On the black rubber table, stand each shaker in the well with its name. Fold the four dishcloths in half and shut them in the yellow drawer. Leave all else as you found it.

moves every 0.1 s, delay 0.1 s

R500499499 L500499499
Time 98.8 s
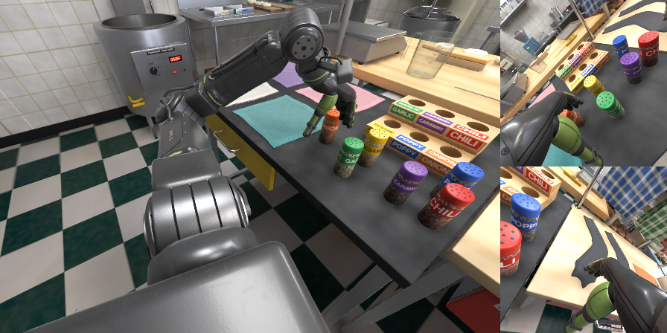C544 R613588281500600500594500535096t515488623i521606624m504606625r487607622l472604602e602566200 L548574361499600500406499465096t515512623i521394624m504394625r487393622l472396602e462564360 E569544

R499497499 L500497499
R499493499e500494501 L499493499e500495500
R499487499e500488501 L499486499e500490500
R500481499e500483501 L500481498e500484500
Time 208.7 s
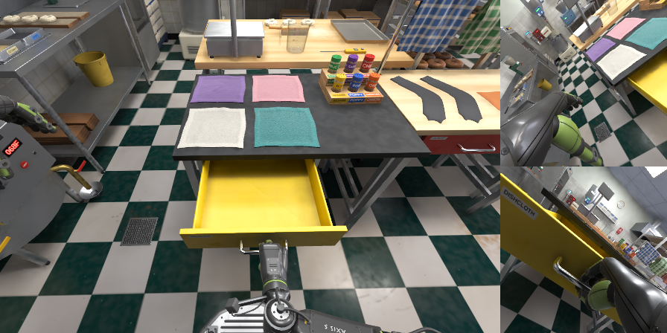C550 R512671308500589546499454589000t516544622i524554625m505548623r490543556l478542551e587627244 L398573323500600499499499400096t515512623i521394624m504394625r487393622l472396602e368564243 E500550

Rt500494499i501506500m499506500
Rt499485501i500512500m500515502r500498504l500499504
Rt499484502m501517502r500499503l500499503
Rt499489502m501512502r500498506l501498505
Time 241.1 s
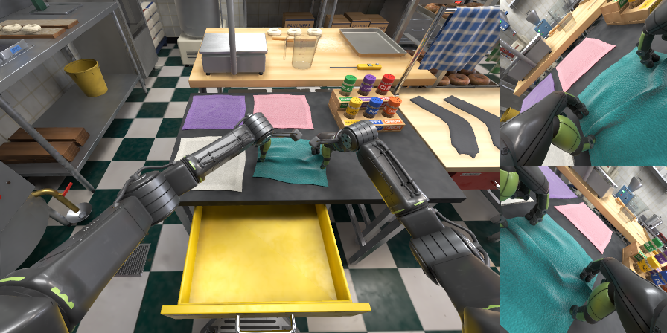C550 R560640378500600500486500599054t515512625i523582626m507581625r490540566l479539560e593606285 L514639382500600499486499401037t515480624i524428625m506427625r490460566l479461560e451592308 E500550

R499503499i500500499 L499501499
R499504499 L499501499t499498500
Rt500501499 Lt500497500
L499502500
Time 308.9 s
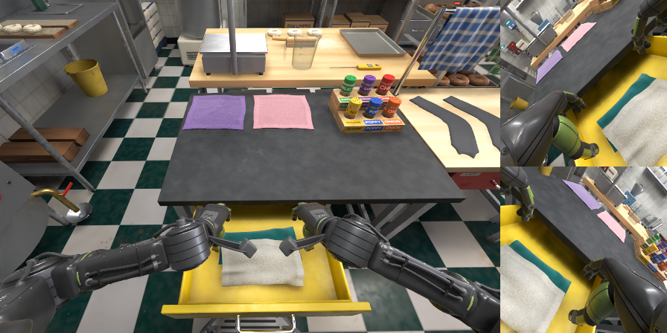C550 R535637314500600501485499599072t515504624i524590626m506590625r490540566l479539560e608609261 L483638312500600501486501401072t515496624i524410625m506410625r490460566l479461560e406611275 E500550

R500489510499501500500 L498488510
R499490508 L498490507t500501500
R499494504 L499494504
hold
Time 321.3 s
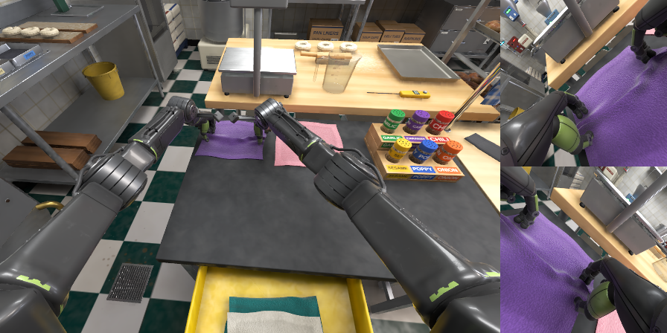C550 R508640404500600502496498600026t516532622i523573625m506572624r490540562l479539556e546582312 L463641409501600502479502402026t516468622i523426625m506428623r490460562l479461556e437583312 E500550

Rt500504500i500495500r500500497l500500498 L500504498t500495500m500505500r500500497l500500498
Rt499497501i500497500m500498500l500500498 Lt500501501i500505500m500502501r500500497l500500498
Rt499496502m500499501r500501497l500500498 Lt499503501l500499498
R502504497t499495502i500499500 L499504495t499504501l500500498
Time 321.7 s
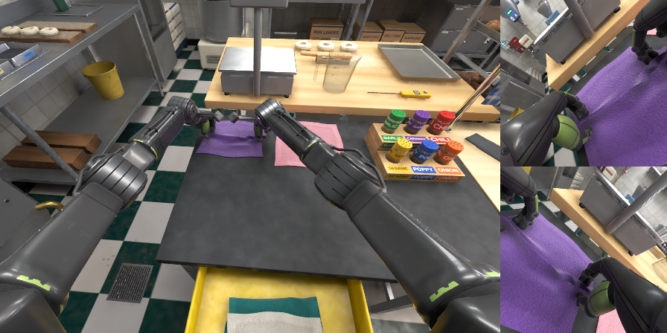C550 R508640404500600503496497600020t516535621i523571625m507570624r490540559l479540554e546583311 L463641409501600503479503402020t516465622i523429625m506432624r491460559l479460553e437583311 E500550

Rt499494502m500500501r500500501l501500500 Lt499505501i500503500r500499501l500500501
Rt499491503i500498501m500499501r500500508l500499506 Lt499507502i500499500m500498501r499499508l500501507
Rt499497501i500500501r500500507 L499505495t499502501i500502500m500501500r499499507l500501506
R502505496t500503499i500497499m500497499r500501502l500500502 Lt500496499i500504499m500503499r500499502l500500502
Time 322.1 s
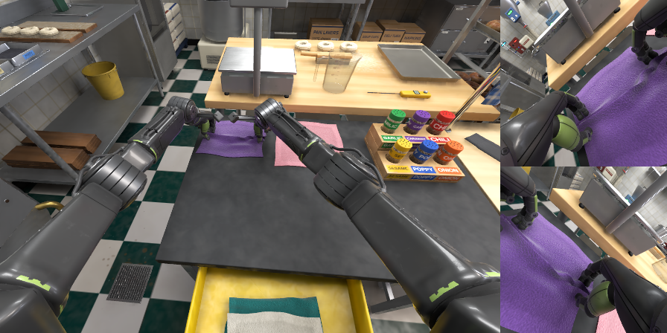C550 R508640405500600503496497600021t516533623i523569625m506569625r490540564l479539558e546582311 L463641409501600503479503402022t516467623i523428625m506431624r490460564l479461558e437584311 E500550

Rt500505499i500496499m500496499r500500497l501501497 Lt501492498i500507499m500506499r500500497l501499497
Rt500506499r500500497l501501497 Lt501490497i500508498m499506498r500500497
Rt500511497i499493499m499493498r500500497l501501498 Lt501488496i499510498m499506498r500500497
Rt501514495i499492498m499492497r500500497l500501498 Lm500506498r500500497l500499498
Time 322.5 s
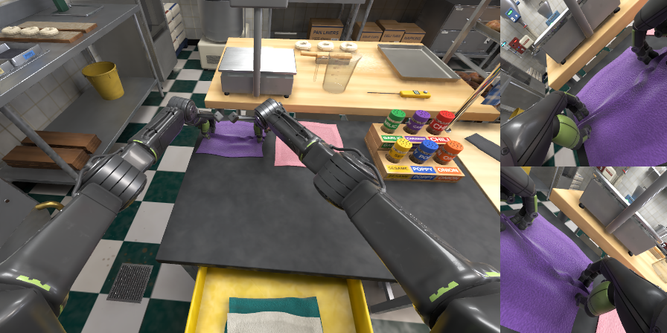C550 R508640405500600503496497600017t516536622i523569625m506567624r490540561l479540555e546582312 L463641409501600503479503402011t516459620i523430624m506436623r490460561l479460555e437584311 E500550

R503504496t501513496i499491498m499492498l500500498 L499505496i499509499m500505499l500500498
R503504496m500493498r500501497l500500498 Lt500495499r500499497l500499498
Rl500501498 Li499509499m500505499l500499498
Rt501511496i500493498m500494498 Lt501494498i499510498r500499498l500499498
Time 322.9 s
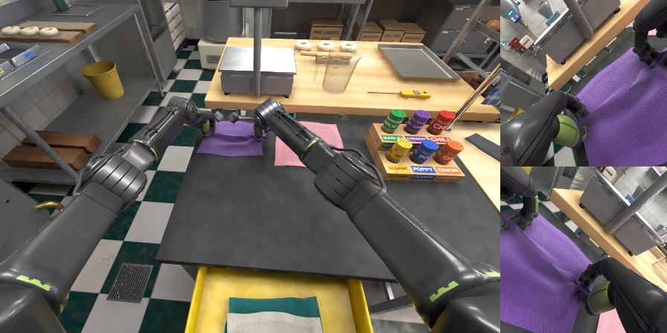C550 R508640405500600503496497600010t516539622i523565624m506564623r490541558l479540553e546582311 L463641409501600503479503402008t516457620i523431625m506437623r490459558l478459553e437584311 E500550

Rr499501498l500501499 L499506495t501493498m500506499r500499498
Rm500494498l500501499
Rr499501499 Li499510498m499506498r499499499
R502505497r500501499 Lt500492497i499511498m499507498r499499499
Rm499494499
Lt501491497
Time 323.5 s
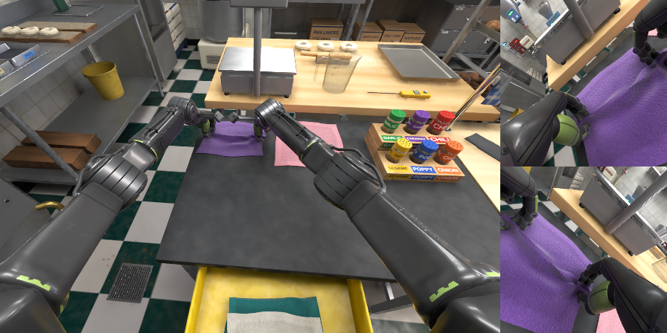C550 R508640405500600503496497600010t516540622i524564624m507564623r490543556l478542551e545582312 L463641409501600504479504402007t516457621i523433625m506438624r490457556l478459551e437584311 E500550

Rt501511496i499493499 L498506495i500511497m500508497
Rm500494498
Lt501491496
Rt501512496m500493498
hold
Rt501514495i499493498 Lt501489496i499510498m499509497
R503504496t501515494i499492497m499492497 L499505495t501488495i499511497
hold
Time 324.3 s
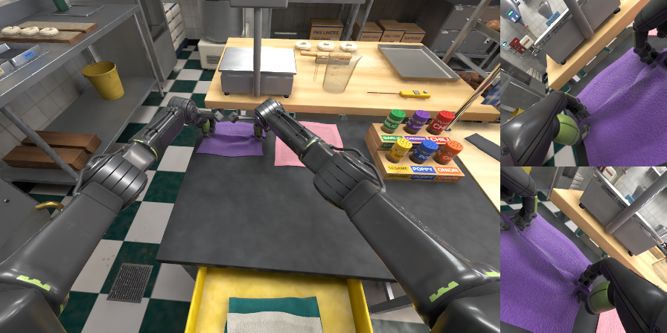C550 R508640405500600503496497600008t516540622i523563624m506563624r490543556l478542551e546582312 L463641409501600503479503402005t516457622i524435625m506438625r490457556l478459551e437583311 E500550

R503503497 L498504495t501487494m500510496
R503502497e500496501 L498503495
R503501497e502495502 L498502495i498511497
R502500497e501496501 L499501495
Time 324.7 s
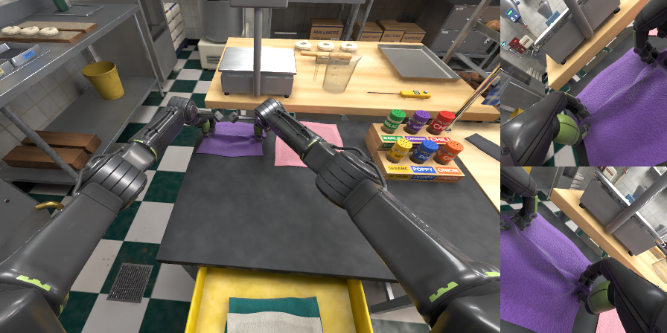C550 R508640404500600502496498600007t516540622i523562624m506562623r490543556l478542551e547582312 L463641409501600503479503402005t516457621i524436625m507438624r490457556l478459551e437584311 E500550

R502498497i499493498e501497501 L499499496
R502495498e501496501 L499496496
R502490498t502515494e504494503 L499490496m499510496
R502483498m500493498e507491503 L499483497
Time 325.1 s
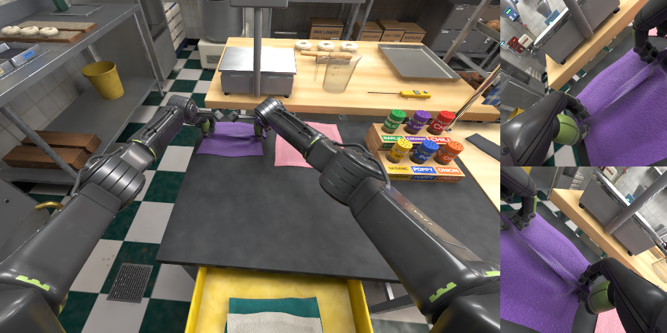C550 R508638404500600502496498600007t516540622i523562624m506561623r490543556l478542551e549580312 L463640408500600502479502402004t516457622i523437625m506439624r490457556l478459551e435584310 E500550

R502476496i499492498e509490504 L500476496
R502472495e510490504 L500471494
R501470493499500500500t501516494 L499469492499501500500
R501468492498500500500m500493498 L499467491498501500500
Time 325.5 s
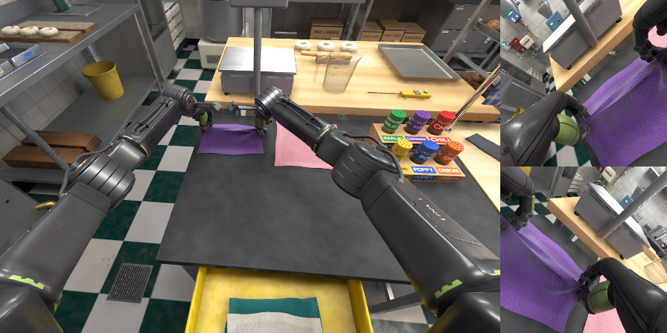C550 R509628402500600502496498600006t516540622i523562624m506561624r490543556l478542551e555576314 L463629406500600501479501402004t516457622i523437625m506439624r490457556l478459551e430582310 E500550

R501467492498499501500i499492498 L499467491498501501500i499510497
R502470490i499491497m500492497 L500469489
R503475485499499500500t501517493 L501475484498500500500
R505482480m499492497 L503481479
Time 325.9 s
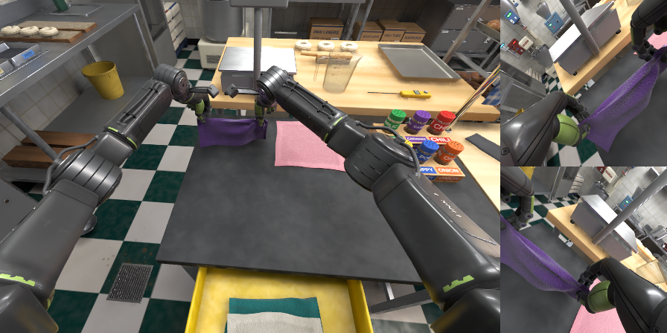C550 R509615398500600500495500600006t516540623i523562624m507561624r490543556l478542551e561573314 L462616401500600499478499402004t516457622i523437625m506439624r490457556l478459551e425579310 E500550

R507490474 L505489473
R508496469 L507496469
R508499466e526508493 L508499467
R508500466 L508499467
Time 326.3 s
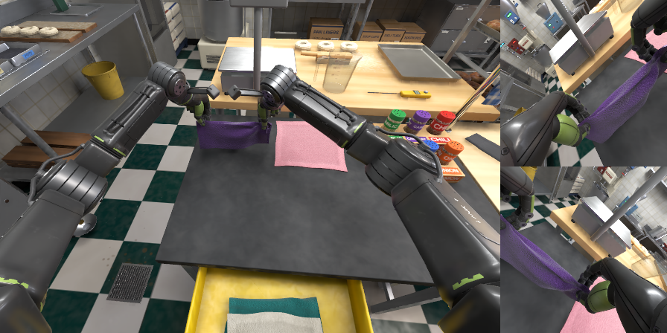C550 R512612386500600500495500600006t516540623i523562624m506560624r490543556l478542551e572576312 L465613389500600499478499402004t516457622i523437625m506439624r490457556l478459551e418584305 E500550

R508500466 L508500467
R508500466 L507500466
R508500467 L507500466e487506490
R507500467 L508499467t501485494
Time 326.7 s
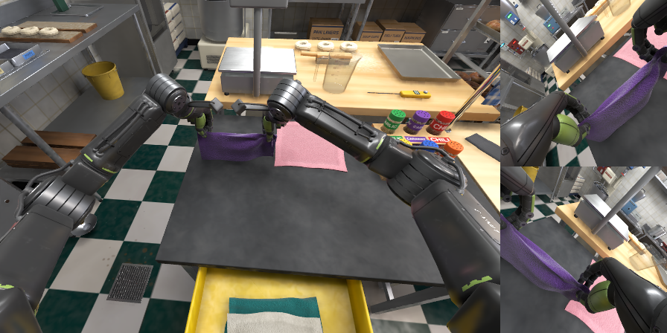C550 R515612372500600500495500600006t516540623i523562624m506560624r490543556l478542551e582580308 L468613375500600499478499402004t516457622i524437625m506439624r490457556l478459551e411588300 E500550

R507500466 L508500467500501501500
R508499466 L508500467m500510496
R508499467e516502492 L508500466499500500500
R508499467 L508499467
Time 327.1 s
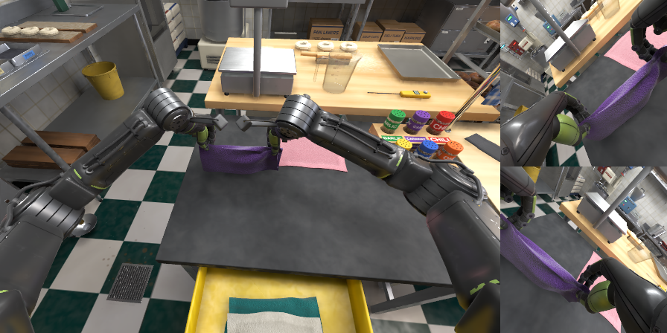C550 R518612358499600500495500600006t516540623i523562624m506560624r490543556l478542551e589582304 L471613361499600499477499403004t516457622i524437625m507439625r490457556l478459551e407591296 E500550

R507499468499500499500 L508499468
R506499469 L508499469
R506499472 L506500472
R506499476 L505499476
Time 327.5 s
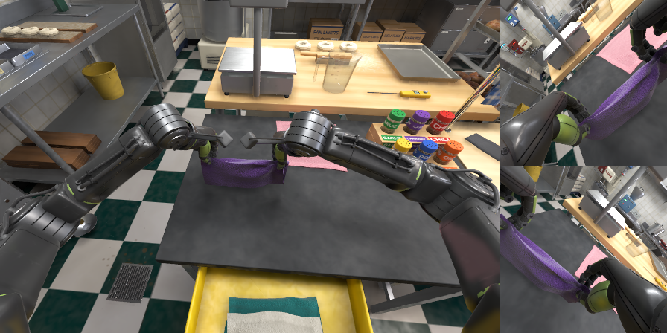C550 R521612345500600499495501600006t516540623i523562624m506560624r490543556l478542551e595584301 L474613348500600499478499403004t516457622i523437625m507439625r490457556l478459551e406594293 E500550

R504499480 L505499480
R504499483 L504499483
R503499485 L503499485
R502499488 L503499488
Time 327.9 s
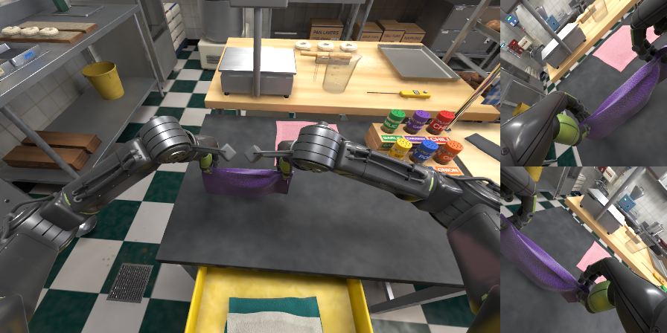C550 R523612338500600499495501600006t516540623i523562624m506560624r490543556l478542551e597585299 L476613341500600499478499403004t516457622i523437625m507439625r490457556l478459551e405595292 E500550

R501499492 L502499492
R501499497
hold
hold
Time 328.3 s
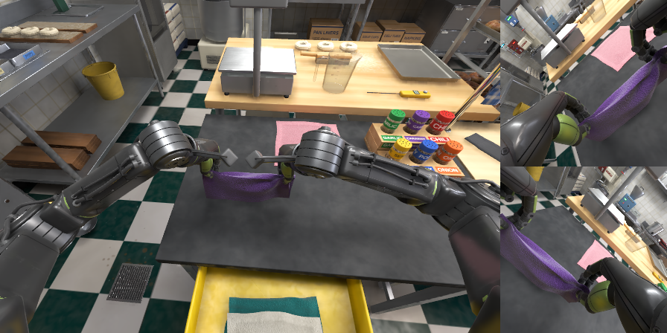C550 R523612336500600499495501600006t516540623i523562624m506560624r490543556l478542551e597585298 L476613339500600498478498403004t516457622i523437625m507439625r490457556l478459551e405596292 E500550

hold
hold
L500499500
R499499500
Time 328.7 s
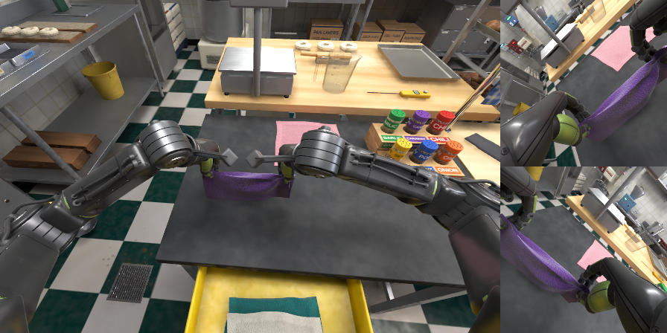C550 R523612336500600499495501600006t516540623i523562624m506560624r490543556l478542551e597585298 L476613339500600498478498403004t516457622i523437625m507439625r490457556l478459551e405596292 E500550

hold
Rm500492497 Li499510497
hold
hold
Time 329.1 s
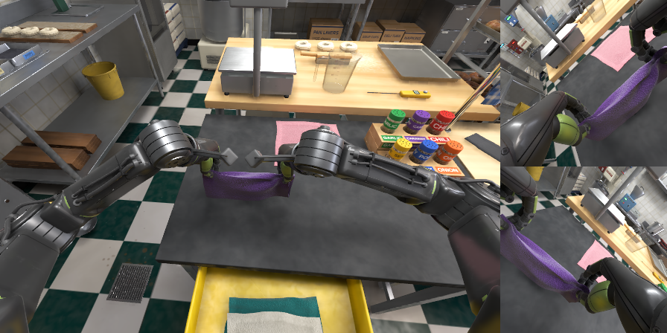C550 R523612337500600499495501600006t516540623i523562624m506560624r490543556l478542551e597585298 L476613340500600498478498403004t516457622i524438625m507439625r490457556l478459551e406596292 E500550

hold
hold
hold
B497500499
B489498498
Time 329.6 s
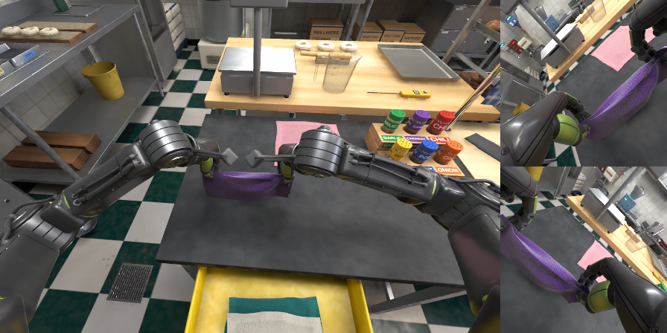C550 R523612337500600499495501600006t516540623i523562624m506560624r490543556l478542551e597585298 L476613339500600498478498403004t516457622i524438625m507439625r490457556l478459551e406596291 E500550

B477496496
B464494493
B454493491
L501497495 B446491490
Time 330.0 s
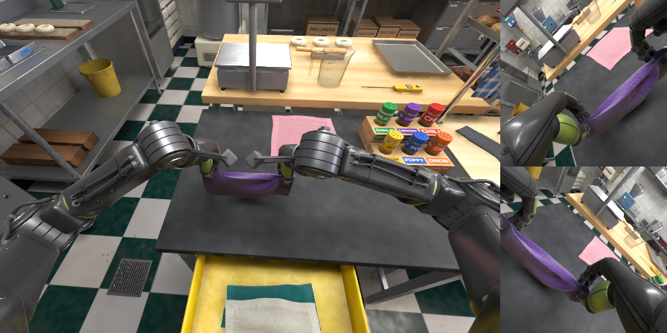C550 R523612335500600499495501600006t516540623i523562624m506560624r490543556l478542551e597585297 L476613338500600498478498403004t516457622i524438625m507439625r490457556l478459551e405596290 E500550

B440490489
B437490488
B437490487
B439491488
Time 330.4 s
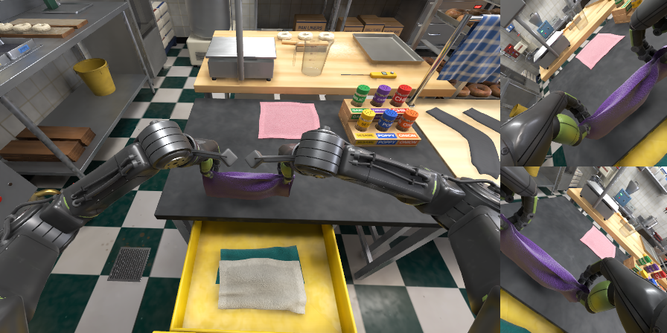C550 R523612337500600499495501600006t516540623i523562624m506560624r490543556l478542551e597585299 L476613339500600498478498403004t517457622i524438625m507439625r490457556l478459551e405596292 E500550

B443491489
Lm499510496 B450492490
B459493492
B470495494
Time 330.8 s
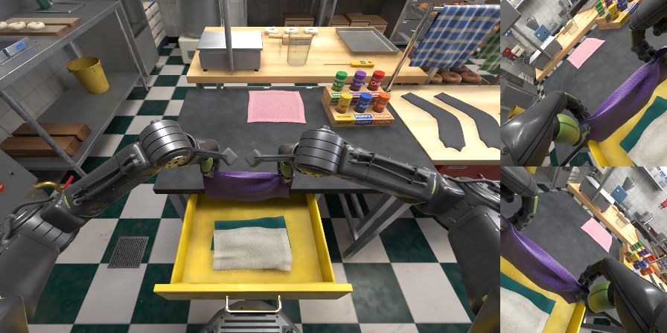C550 R523612338500600499495501600006t516540623i523562624m506560624r490543556l478542551e597585300 L476613341499600499478499403004t517458622i524438625m506440625r490457556l478459551e405596293 E500550

B481497496
Lt501484493
hold
hold
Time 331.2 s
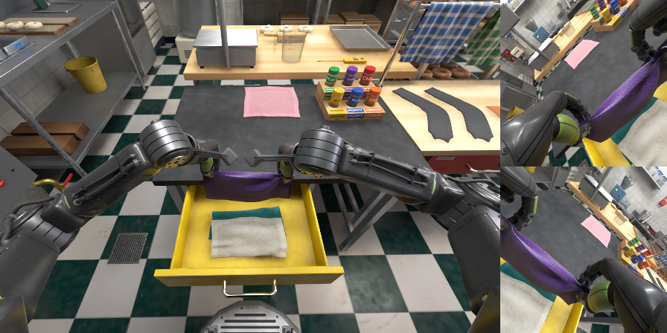C550 R523612337500600499495501600006t516540623i523562624m506560624r490543556l478542551e597585299 L476613340500600498478498403004t517458622i524438625m506440625r490457556l478459551e405596293 E500550

hold
hold
hold
hold
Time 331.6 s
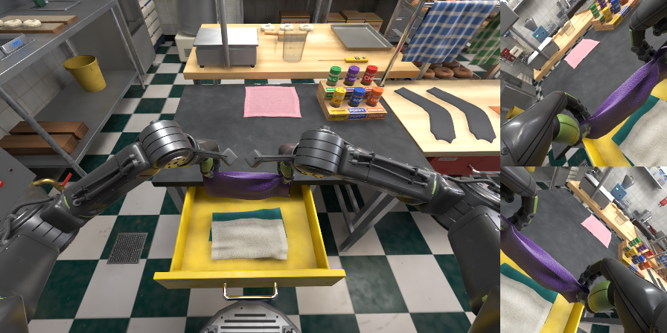C550 R523612337500600499495501600006t516540623i523562624m506560624r490543556l478542551e597585299 L476613339500600498478498403004t517458622i524438625m506440625r490457556l478459551e405596292 E500550

Lm499510495
hold
hold
hold
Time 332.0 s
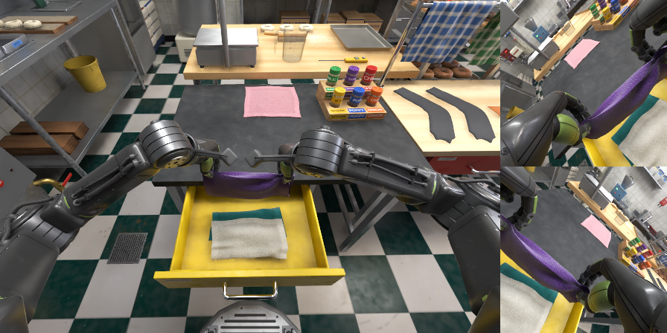C550 R523612337500600499495501600006t516540623i523562624m506560624r490543556l478542551e597585298 L476613340500600498478498403004t517458622i524438625m506440625r490457556l478459551e405596291 E500550

hold
hold
hold
hold
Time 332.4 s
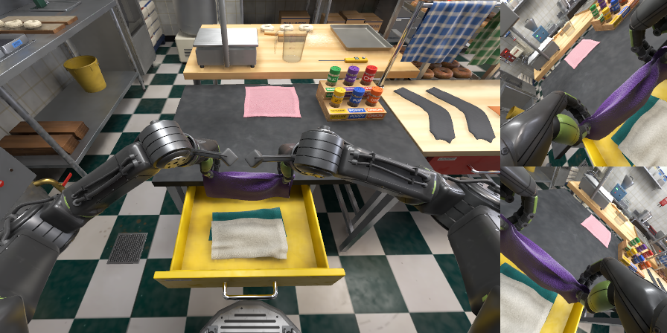C550 R523612337500600499495501600006t516540623i523562624m506560624r490543556l478542551e597585299 L476613340500600498478498403004t516458622i524438625m506440625r490457556l478459551e405596292 E500550

hold
hold
hold
hold
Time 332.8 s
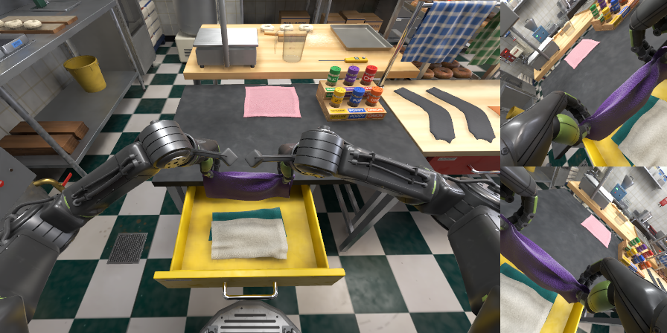C550 R523612337500600499495501600006t516540623i523562624m506560624r490543556l478542551e597585299 L476613340500600498478498403004t516458622i524438625m506440625r490457556l478459551e405596292 E500550

hold
hold
hold
hold
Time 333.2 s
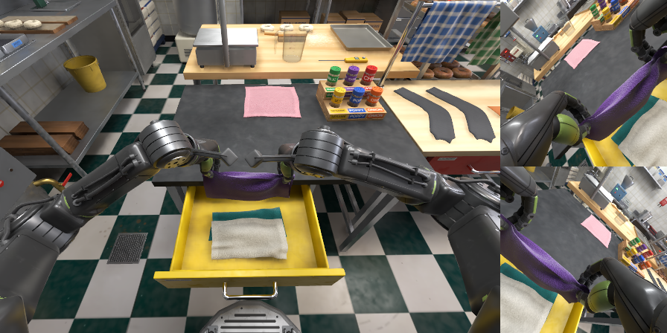C550 R523612337500600499495501600006t516540623i523562624m506560624r490543556l478542551e597585299 L476613340500600498478498403004t516458622i524438625m506440625r490457556l478459551e405596292 E500550

hold
hold
R500501496 L500501496
R500504494500499500500 L500504492500499500500
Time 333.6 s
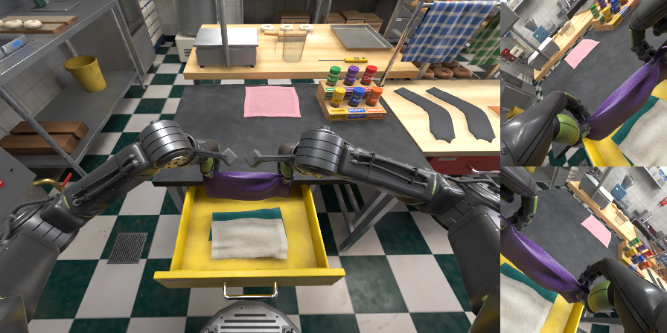C550 R523612336500600499495501600006t516540623i523562624m506560624r490543556l478542551e597585298 L476613339500600498478498403004t516458622i524438625m506440625r490457556l478459551e405596291 E500550

R500506491500498500500 L500507489
R500508490500498500500 L500507487501499500500
R500509489500498500500 L500508486501499500500
R500510488501498500500 L500509485501498500500
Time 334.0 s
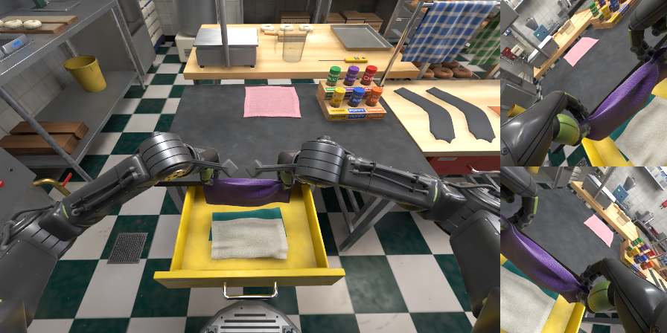C550 R523616333500600499492501600006t516540623i523562624m506560624r490543556l478542551e599587296 L476617334500600499479499402004t516458622i524438625m506440625r490457556l478459551e404598288 E500550

R500510488501498500500 L500510485
R500510488500497500500 L500510485500499500500
R501509488500497500500 L500510485500498500500
R501510488500498500500 L500510485
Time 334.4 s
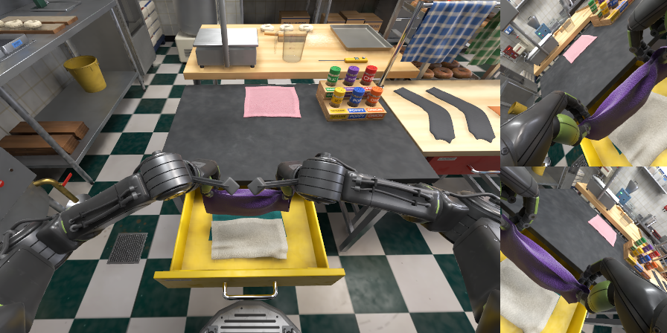C550 R523621328500600500488500599006t516540623i523562624m506560624r490543556l478542551e601590293 L476621328500600499482499402004t516458622i524438625m506440625r490457556l478459551e403601284 E500550

R500510488500498500500 L500510484500499500500
R500510488500498500500 L499510484501499500500
R500509488500498500500 L499510485501498500500
R500510488500498500500 L500510485
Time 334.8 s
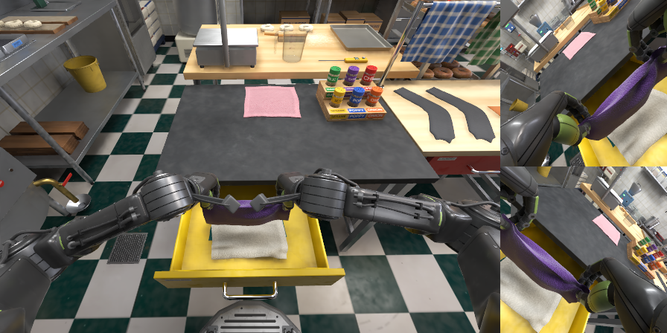C550 R523625323500600500485500599006t516540623i523562624m506560624r490543556l478542551e602592290 L476626322500600500484500401004t516457622i524438625m506440625r490457556l478459551e402604280 E500550

R500511487 L500511486
R500511486 L500511486
R500511486 L500511486
R500511486 L500511486
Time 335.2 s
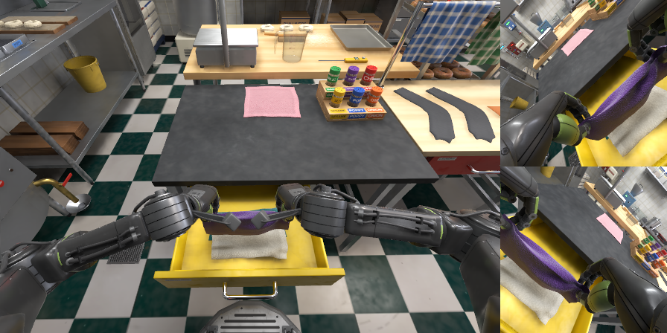C550 R523630318500600500484500599006t516540623i523562624m506560624r490543556l478542551e603595287 L476631316500600500485500401004t516457622i524438625m506440625r490457556l478459551e400607275 E500550

R500511486 L500512486500500501500
R500512487e502504494 L500512486
R500512489 L500513488
R500513491 L500513491
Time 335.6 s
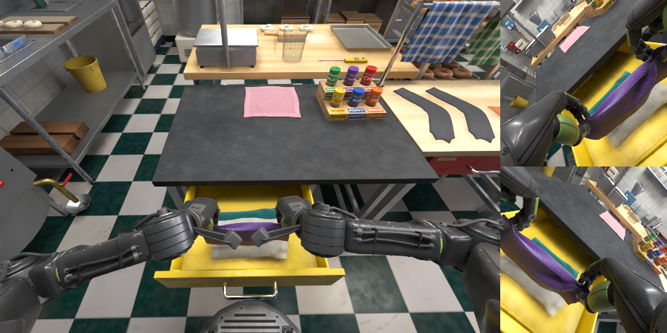C550 R523636313500600500484500599006t516540623i523562624m506560624r490543556l478542551e603598284 L476637311500600500485500401004t516457622i524438625m506440625r490457556l478459551e399609271 E500550

R500515493 L500515494
R501516497 L500516497e496500494
R501517499 L499516499e496500495
R500516500 L499516500e497501495
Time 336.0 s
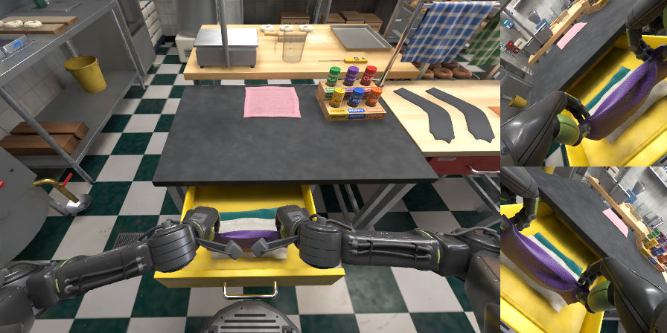C550 R523643311500600500484500599006t516540623i523562624m506560624r490543556l478542551e604600281 L476644310500600500485500401004t516457622i524438625m506440625r490457556l478459551e398609268 E500550

R500513504 L500514504
R500510509 L500511509
R500509513 L500509513
R500508514 L499507515
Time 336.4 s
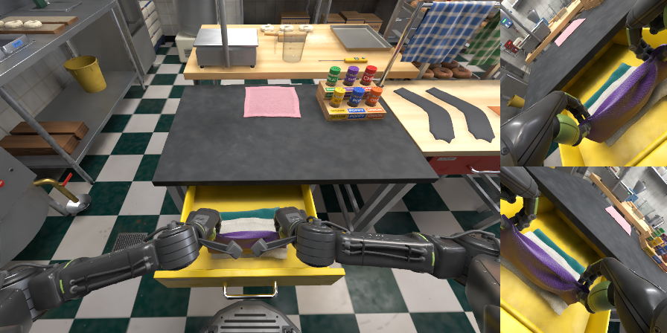C550 R523649315500600499484501599006t516540623i523562624m506560624r490543556l478542551e604601281 L476649313500600500485500401004t516457622i524438625m506440625r490457556l478459551e398610268 E500550

R501507515 L499507515
R501507515 L500507514
R500508514501500500500e499498504 L500507514501500499500
R500508514502500500500 L499508515502500499500
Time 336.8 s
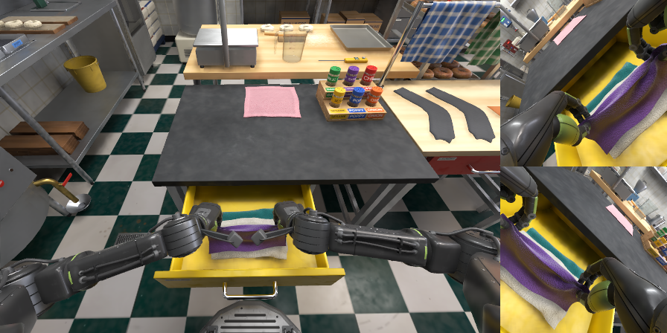C550 R523652322500600500484500599006t516540623i523562624m506560624r490543556l478542551e603601282 L476653320500600500485500401004t516457622i524438625m506440625r490457556l478459551e399610269 E500550

R500508514503500501500 L499508514503500500500
R500508514503500501500 L500508514503500500500
R501509513503500500500 L500508514503500500500
R501509513503500500500 L499509514503500499500
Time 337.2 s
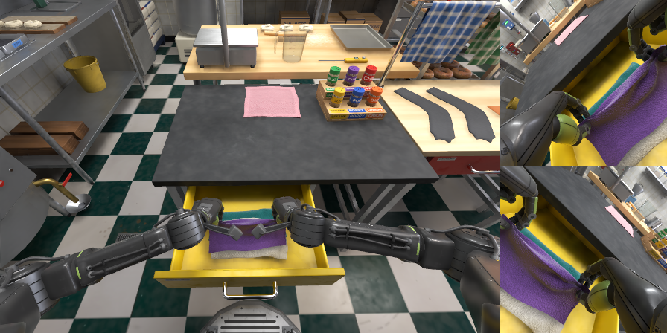C550 R523656328500600504484496599006t516540623i523562624m506560624r490543556l478542551e602601282 L476657326500600504485504401004t516457622i524438625m506440625r490457556l478459551e401610270 E500550

R500509513503500501500 L499509513503500499500
R500509514 L499509513
R501509514 L500509513502500500500
R501509514501500500500 L500509514
